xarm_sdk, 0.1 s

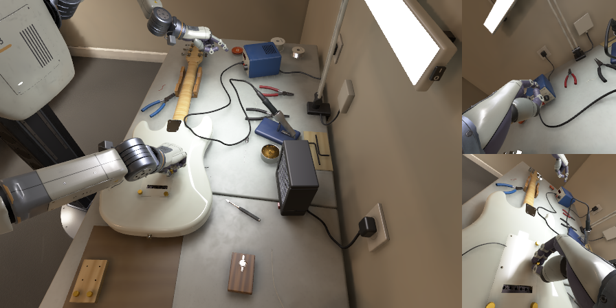R 489 -52 82, -1 0 -100, 7 100 0, 1, tips 16 39 124, 24 53 124, 6 58 125, -10 40 57, -21 40 52. L 429 464 138, 32 20 -93, -79 -48 -38, 0, tips 33 -78 94, 29 -110 121, 5 -40 64, -10 -37 59, -22 -37 54. Base. Camera 791 -405 716, -19 58 -79, 95 31 0
right.set_servo_cartesian([488.6, -52.5, 81.5, -180.0, -0.6, 176.1])
right.set_gripper_position(11)
right.move_thumb(16.3, 39.2, 124.1)
right.move_index(24.0, 53.3, 124.5)
right.move_middle(5.7, 57.6, 125.3)
right.move_ring(-9.6, 40.5, 57.2)
right.move_little(-21.4, 40.4, 52.0)
left.set_servo_cartesian([428.8, 464.0, 138.5, -157.9, 0.0, -58.5])
left.set_gripper_position(0)
left.move_thumb(33.0, -78.1, 94.5)
left.move_index(29.2, -110.4, 121.0)
left.move_middle(5.3, -40.4, 64.0)
left.move_ring(-10.0, -37.3, 59.0)
left.move_little(-21.9, -37.2, 54.0)
base.move(0.0, 0.0, 0.0)

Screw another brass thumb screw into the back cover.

right.set_servo_cartesian([491.7, -52.0, 82.7, -180.0, 0.1, 162.8])
right.set_gripper_position(0)
right.move_thumb(15.0, 49.5, 120.6)
right.move_index(22.5, 48.9, 122.7)
right.move_middle(6.0, 50.4, 121.9)
right.move_ring(-10.5, 41.4, 56.3)
right.move_little(-21.0, 40.4, 52.0)
left.set_servo_cartesian([429.5, 464.4, 137.9, -158.0, 0.0, -58.5])
left.move_thumb(33.2, -78.3, 94.8)
left.move_index(29.1, -110.7, 120.7)
left.move_middle(5.3, -40.4, 63.9)
left.move_ring(-10.1, -37.4, 58.8)
left.move_little(-21.7, -37.0, 54.4)
base.move(0.0, -0.1, 0.0)
